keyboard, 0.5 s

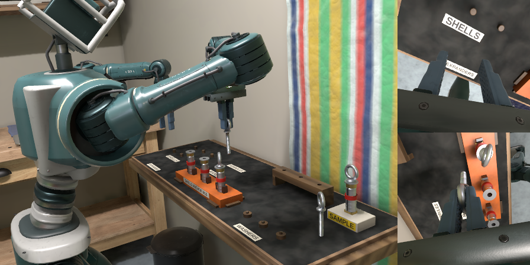R 56 268 1086, 0 100 -1, -88 -1 -48, 8. L -144 340 1427, 1 100 0, 68 0 -73, 42. Base. Camera 484, -2 25 97, 100 8 0

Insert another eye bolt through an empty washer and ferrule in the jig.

R> a63 f7 w32 e1 x1
